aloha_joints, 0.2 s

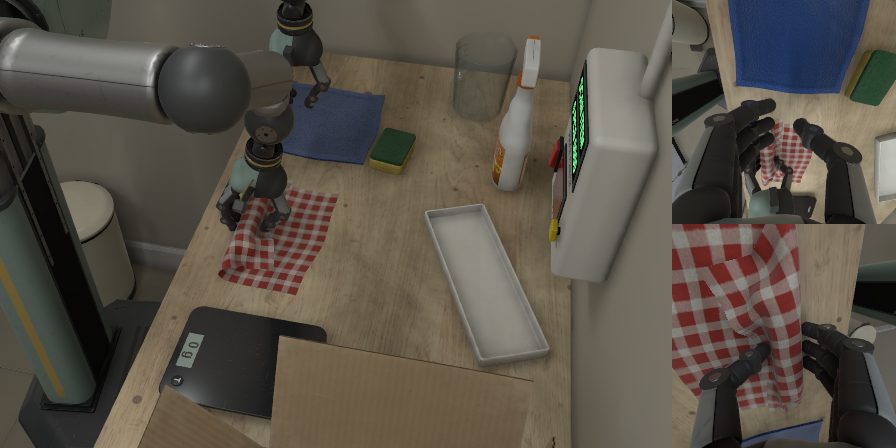R joints 103 23 -125 117 -56 9 10, 379 -102 23, -19 3 -98, -96 18 19, 35, tips 0 -26 144, 23 27 147, 0 27 147, -23 27 147. L joints 113 25 -113 118 -69 13 -9, 444 94 141, 0 0 -100, 98 -18 0, 21, tips 0 20 145, 23 -18 147, 0 -18 146, -23 -18 146. Torso joints 808. Base. Camera 585 -1013 966, -5 69 -72, 100 7 0
[1.980, 0.441, -1.967, 2.067, -1.209, 0.218, -0.155, 0.17, 0.000, 0.020, 0.145, 0.023, -0.018, 0.147, 0.000, -0.018, 0.146, -0.023, -0.018, 0.146, 1.801, 0.410, -2.184, 2.048, -0.981, 0.153, 0.172, 0.28, 0.000, -0.026, 0.144, 0.023, 0.027, 0.147, 0.000, 0.027, 0.147, -0.023, 0.027, 0.147, 0.808, 0.000, 0.000, 0.000]

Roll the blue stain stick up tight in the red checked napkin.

[1.980, 0.441, -1.967, 2.065, -1.209, 0.219, -0.156, 0.17, 0.000, 0.020, 0.145, 0.023, -0.018, 0.147, 0.000, -0.019, 0.146, -0.023, -0.018, 0.146, 1.800, 0.410, -2.185, 2.044, -0.980, 0.155, 0.169, 0.36, 0.000, -0.035, 0.145, 0.023, 0.030, 0.147, 0.000, 0.029, 0.147, -0.023, 0.029, 0.147, 0.808, 0.000, 0.000, 0.000]
